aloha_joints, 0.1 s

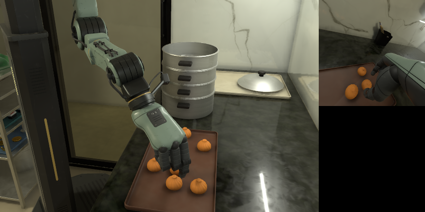R joints 95 20 73 14 -56 -8, 89 -639 883, 16 -1 -99, 2 -100 2, 30, tips 19 22 149, 20 90 150, 8 53 90, -13 48 80. Torso joints 779. Base. Camera -247 -1131 1336, 46 77 -44, 86 -52 0
[1.665, 0.344, 1.281, 0.240, -0.983, -0.132, 0.26, 0.019, 0.022, 0.149, 0.020, 0.090, 0.150, 0.008, 0.053, 0.090, -0.013, 0.048, 0.080, 0.779, 0.000, 0.000, 0.000]

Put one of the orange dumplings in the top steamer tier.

[1.662, 0.353, 1.252, 0.220, -0.952, -0.114, 0.26, 0.020, 0.022, 0.148, 0.020, 0.090, 0.150, 0.008, 0.053, 0.090, -0.013, 0.048, 0.080, 0.779, 0.000, 0.000, 0.000]
